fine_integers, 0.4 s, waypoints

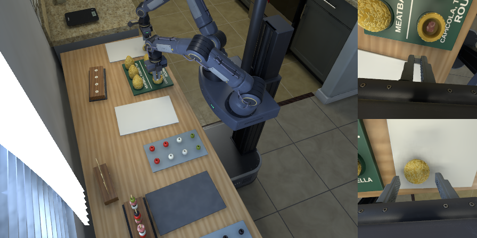R 354 -557 65, 0 0 -100, -1 -100 0, 67. L 408 -178 105, 0 0 -100, -99 -10 0, 12. Base. Camera 721 954 1191, -23 -58 -78, -93 37 0
35385,-55730,6475,-31402,173,-37,6718,40815,-17820,10532,23297,-21039,38,1175,0,0,0

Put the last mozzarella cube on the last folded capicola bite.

35400,-55750,6354,-31435,162,-60,6718,38876,-23553,9534,22029,-22334,75,1050,3,-21,-2
